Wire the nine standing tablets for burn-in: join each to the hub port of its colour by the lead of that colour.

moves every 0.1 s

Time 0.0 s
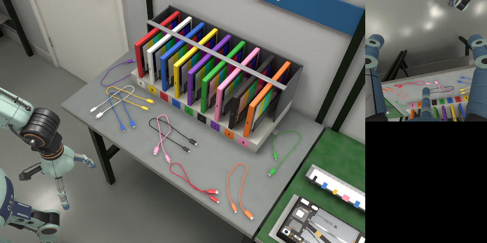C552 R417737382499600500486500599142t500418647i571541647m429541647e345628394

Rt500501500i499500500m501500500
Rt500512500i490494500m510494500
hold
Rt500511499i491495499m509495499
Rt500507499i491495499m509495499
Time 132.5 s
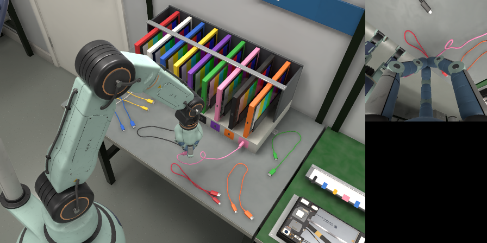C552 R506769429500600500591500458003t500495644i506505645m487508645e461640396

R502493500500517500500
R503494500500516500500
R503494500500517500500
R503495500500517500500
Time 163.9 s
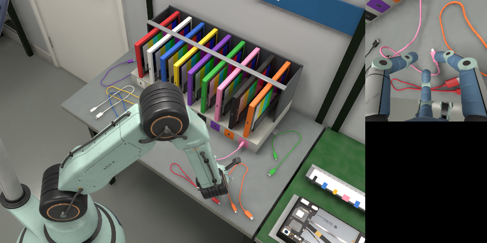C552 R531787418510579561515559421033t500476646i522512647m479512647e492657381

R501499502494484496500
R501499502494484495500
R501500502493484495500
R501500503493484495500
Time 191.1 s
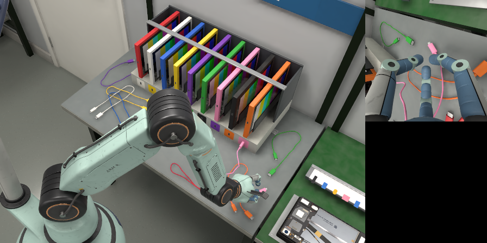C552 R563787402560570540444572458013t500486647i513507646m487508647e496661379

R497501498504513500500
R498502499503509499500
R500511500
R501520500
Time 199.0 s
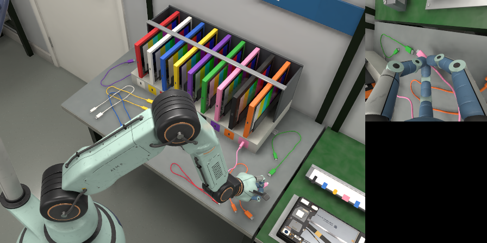C552 R568790404564568536441573466000t500493645i509503645m493504646e498666383

R500495500t500511494i485493491m516491489
R499492501500499501500i484492490m517491488
R497491505498496503500t500512493i483492489m518490487
R495491509495493505500t500513492i482491488m519489486
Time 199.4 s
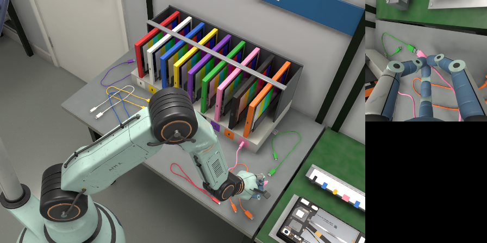C552 R567788405561570537440572464000t500494645i509503645m493504646e496663383

R492488512491491506500i481491488m520489486
R490485515488492507500t500514491i480490486m521488484
R488483517485494506500
R487483520483497505500t500515491i478489485m523487483
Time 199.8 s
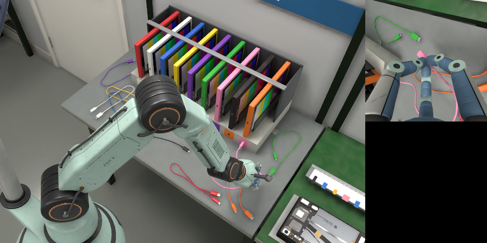C552 R563782411551581530439558446000t500495645i509503645m493504646e489656386

R485483523482499505500t500516490i477489483m524486481
R482484526482500504500i477488483
R480484527482500503500t500517489i476488481m526485479
R478485527482499501500i475487481m527485478
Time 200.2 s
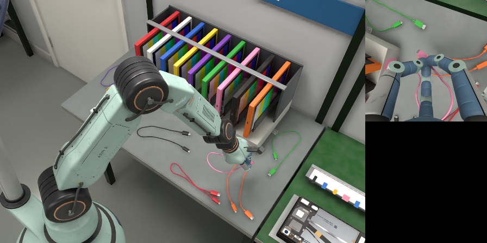C552 R555775421546589508437538432000t500495644i509503645m493504646e478650395

R479486527482499499500t500518488i474487480m527484477
R482488525482498497500i473486479m528483476
R484489524483497495500t500519487i472486478m529483475
R485491521484496493500t500520486i471485477m530483474
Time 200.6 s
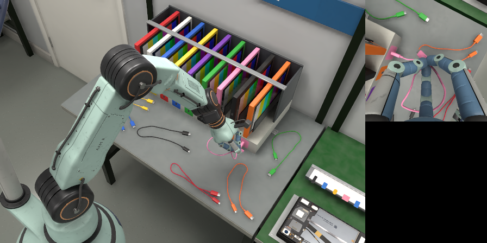C552 R547769431550586486441522422000t500495644i508503645m493504646e471650405

R486493519484495491500t500521486i471485476m530482473
R487495517485495489500t500518488i475488480m526484477
R487496515487494488500t500514491i479490485m522486482
R487497514488493488500
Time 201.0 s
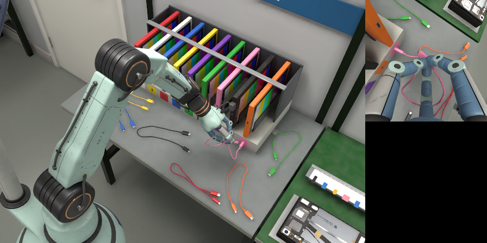C552 R542766438564572474451512414000t500496644i508502645m494505646e466653414

R487498513489493488500
R487499512490492488500
R487499512491491487500
R488500512491491487500
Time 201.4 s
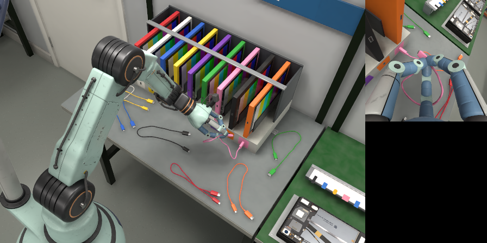C552 R537764444579554473464507407000t500496644i508502645m494505646e463657421

R488500512492491487500
R488500511492491486500
R488500511492491486500
R488501510493490486500
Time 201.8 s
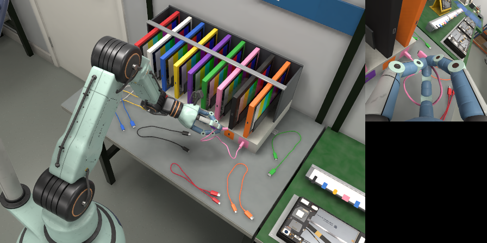C552 R532763449592534479478501403000t500496644i508502645m494505646e460663429

R489501509493490486500t500500503i502503502m499500501
R489501509493490485500
R489501508494491485500m499499500
R489501508494491486500t500505500
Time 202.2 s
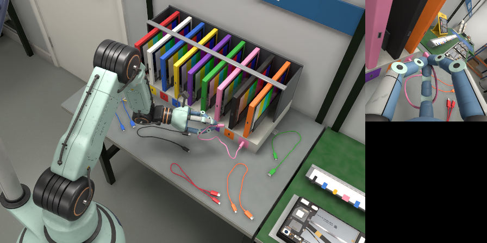C552 R527763453599512491492495400002t500495647i510505647m492506648e459672436

R489502507494490486500t500509495i488493493m513491492
R491501505496492489500t500518488i476486483m526484481
Rt500526480i467481471m535478469
Rm533479469
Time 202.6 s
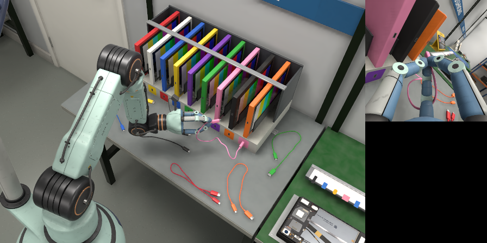C552 R524763456600497502501490401000t500497646i507505646m495505647e459679441

Ri470482473m532479470
R500500500
R499500501500498500500
R499500501501494501500
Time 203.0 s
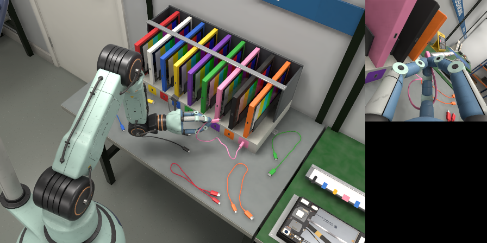C552 R524763456600497504504490401000t500497646i506505645m495506646e459679441

R499500501502491501500
R499500502502491501500
R499500502502490501500
R499500502502490501500
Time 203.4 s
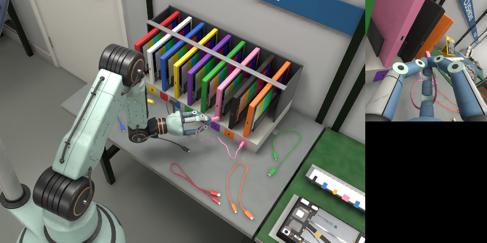C552 R523763457598499518518493402000t500497646i506505645m495506646e461677439

R499500502502490501500
R499500502503490501500
R499500503503489501500
R500500503502489501500
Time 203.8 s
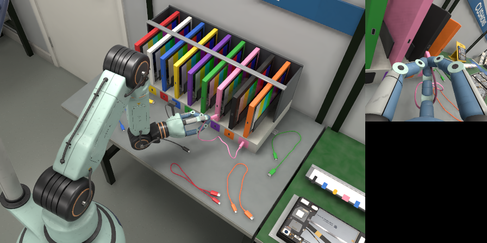C552 R522763459594499533533497406000t500497646i506505645m495506646e464677437

R500500502502488501500
R501500502502489501500
R501500502502489501500
R501501503503489501500
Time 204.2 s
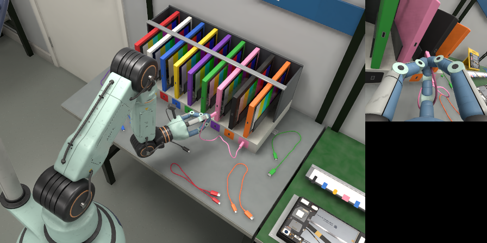C552 R522763461588500548548501412000t500497646i506505645m495506646e470676433

R501501503503488501500m531479470
R502501504503486501500
R502501504503486501500
R502501503502488501500
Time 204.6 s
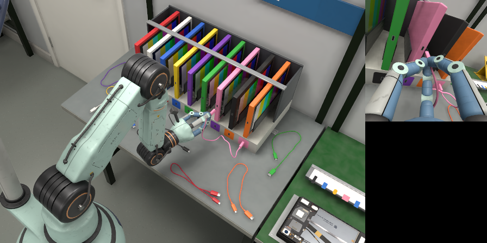C552 R523763463577498564564506423000t500497646i506505645m495506646e477678428

R501501502501492501500
hold
hold
hold
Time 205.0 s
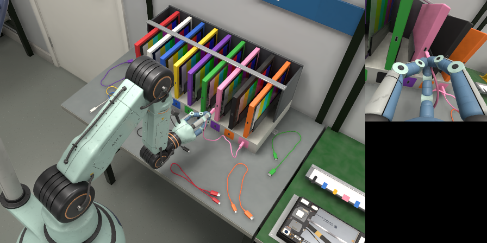C552 R523764463574499568568507427000t500497646i506505645m495506646e480678426

R500499500504500504500
R500498501508500509500
R501498501509501512500
R501498501509501512500
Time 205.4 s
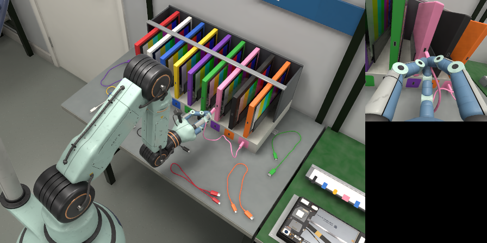C552 R523763464574501567565524428000t500497646i506505645m495506646e479676425

R500498502510500512500
R500499501509500512500
R500500501505500508500
R500499500
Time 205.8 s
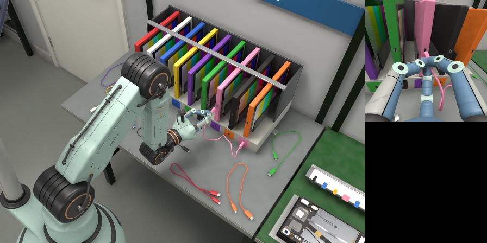C552 R523763464574505567560540431000t500497646i506505645m495506646e478673424

hold
R500500500
hold
R501500502
R502500503
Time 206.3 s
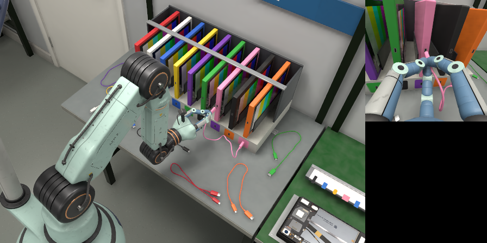C552 R523763465574505567560540431000t500497646i506505645m495506646e478673424

R502500503
R502500502
R501500502
R501500502
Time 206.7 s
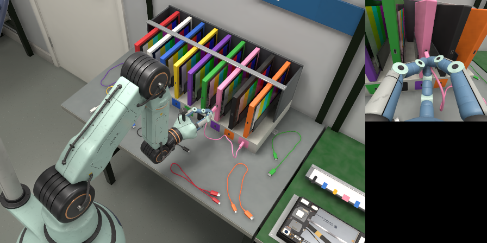C552 R524763466574505567560540431000t500497646i506505645m495506646e478673424

hold
R501500501
R501500501
R501500502
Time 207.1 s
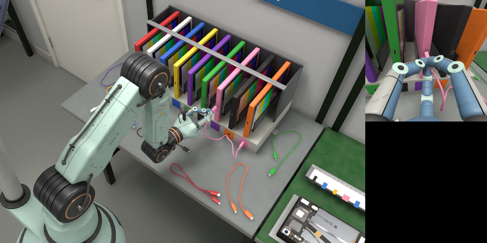C552 R524763466574505567560540431000t500497646i506505645m495506646e478673425

R501500502
R501500502
R502500502
R500500500
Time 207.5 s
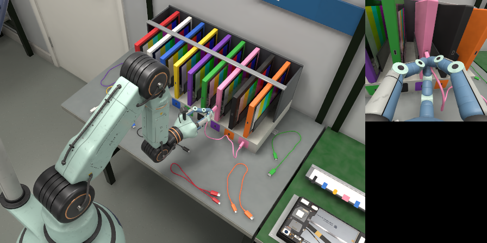C552 R524763466574505567560540431000t500497646i506505645m495506646e478673425

hold
hold
hold
hold
hold
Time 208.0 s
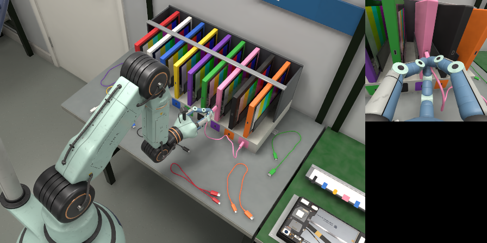C552 R524763466574505567560540431000t500497646i506505645m495506646e478673425

R501500500
R501500500502500503500
R501499500505500506500
R502499500506500507500
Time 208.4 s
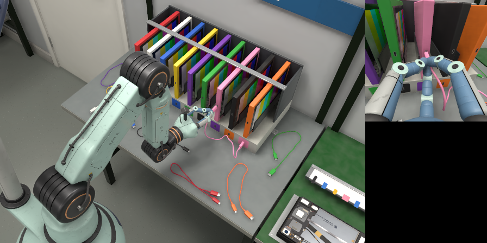C552 R525763466574506567558547433000t500497646i506505645m495506646e478672424

R502500500505500507500
R502499501505500507500
R502499501506500507500
R503499502505500506500
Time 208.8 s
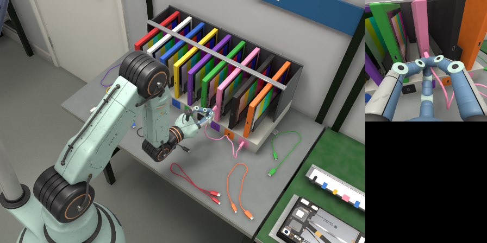C552 R525762466573508568552558437000t500497646i506505645m495506646e478671423

R503499502503500505500
R500500500500500500500
R500501500
hold
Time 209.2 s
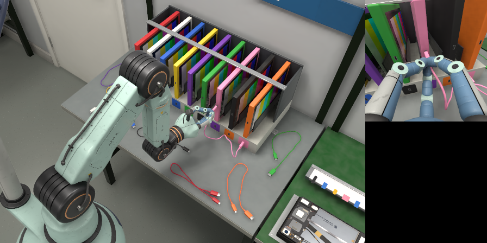C552 R525763466573508568551559437000t500497646i506505645m495506646e478670423

hold
hold
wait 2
R500500501
R500500502
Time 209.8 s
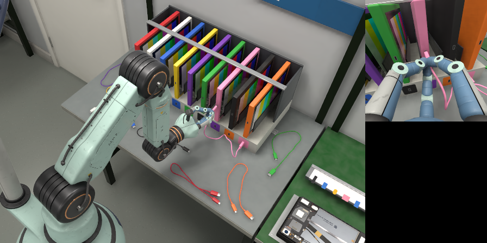C552 R525763466573508568551559437000t500497646i506505645m495506646e478670423

R501500502
R502500503
R502500504
R503499504
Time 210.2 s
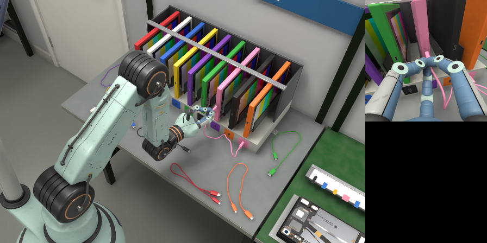C552 R525763467573509568551559437000t500497646i506505645m496506646e477670423

R503499504
R504500504
R504500505
R504500505
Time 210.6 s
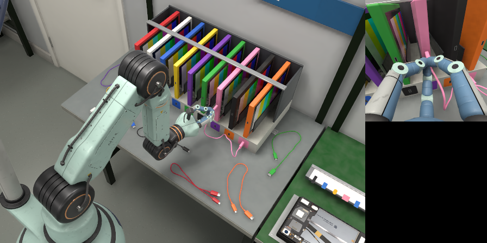C552 R526763467573509568551559437000t500497646i507505645m496506646e477670423

R504499506
R505499506
R505500506
Rm530479471
hold
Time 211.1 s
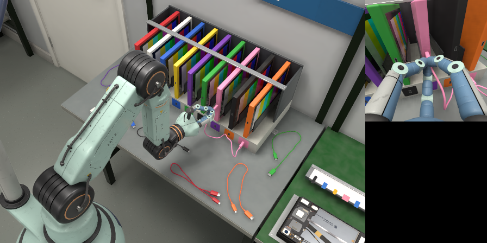C552 R526762468573509568551559437000t500497646i507504645m496506646e477670423

hold
R503500503
R501500501
R500501499
R499501498
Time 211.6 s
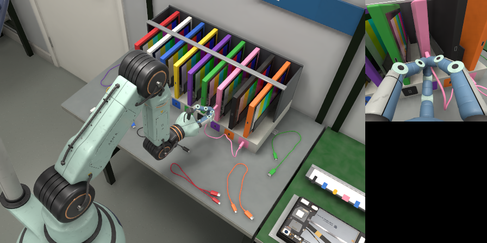C552 R526762467573508568551559437000t500497646i507504645m496506646e477670423

R498500498
R498500498
hold
Ri470482473
R499500498
hold
R500500500
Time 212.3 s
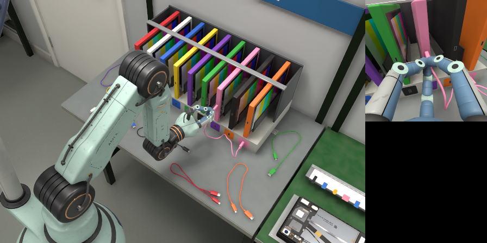C552 R525762467573508568552559438000t500497646i507504646m496506646e477670423

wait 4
R500500500
hold
hold
hold
Rt500525481m530479471
R499500499t500516488i478487482m521484481
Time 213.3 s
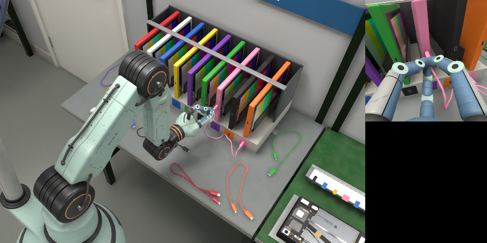C552 R525762467573508568551559437000t500497646i507504646m496506646e477670423

R499500498t500498496i496497495m503495494
R499500498t500486500i509505501m489503500
Rt500485501i511507502m487505501
Ri511508502m486507502
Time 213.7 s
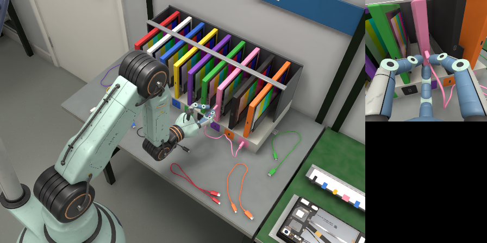C552 R525762467573508568551559437016t500484646i514508646m486508646e477670423

Ri506504501m493503501
Ri502501500m498501500
Ri499500500
R499500500m501500500
R497499500
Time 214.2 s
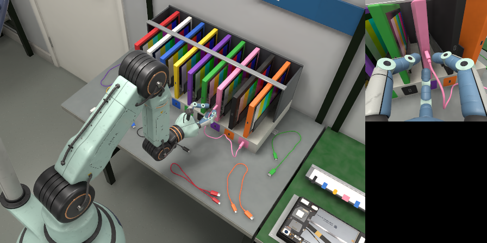C552 R525762467573508568551559437024t500480647i518510646m482510646e477670423

R495497500
R493495500
R488492499
R483488497
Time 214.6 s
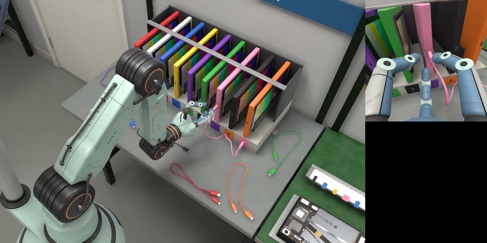C552 R522760466573508568551559437024t500480647i517510646m482510646e475668423

R481484494
R480483493
R488489495
R496496498
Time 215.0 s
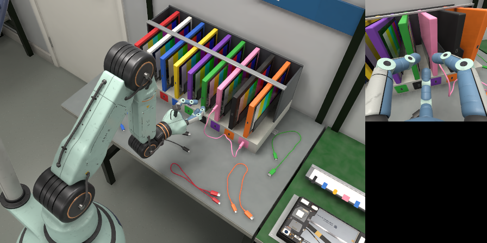C552 R514754464573508568551559437024t500480647i517510646m482510646e469662422

hold
hold
R501504492498502501500t500505500i496497500m504498500
R504508481497506502500
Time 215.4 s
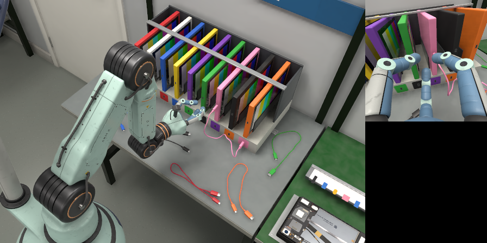C552 R515755463574510567550558436022t500481647i517510647m483510646e469662422

R510510469496510503500m504498500
R518510461496514503500t500503499i496498499m504498499
R524509458496517503500t500508496i490494495m510494495
R528506459498517502500t500500501i499500500m501499500
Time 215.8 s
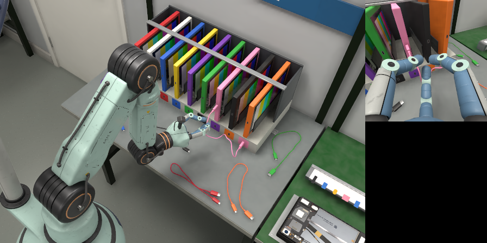C552 R522759447584516551535556425009t500488645i511506645m489507645e472662419

R531504460499518501500t500498501i502501501
R532502462500518501500
R533500462502519501500
R532499463503519500500
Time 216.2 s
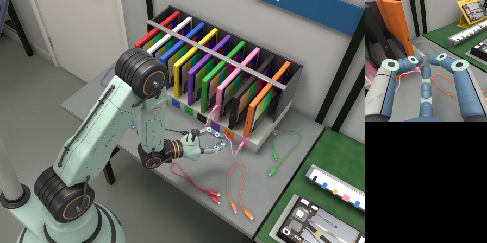C552 R536760429595518527513557419012t500486646i512507646m488507646e477662415

R532500465504518500500
R530500467505518501500
R527500472507517501500
R523502477508516501500
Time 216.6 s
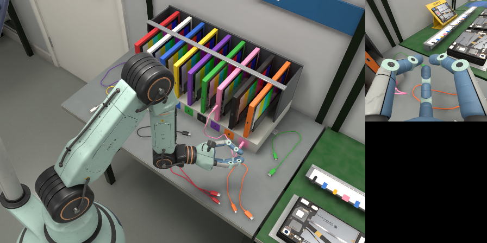C552 R549760414598517503492563423012t500486646i512507646m488507646e481662411

R518506488510515503500
R512509498512514505500
R504513508513512506500
R499515513514510506500
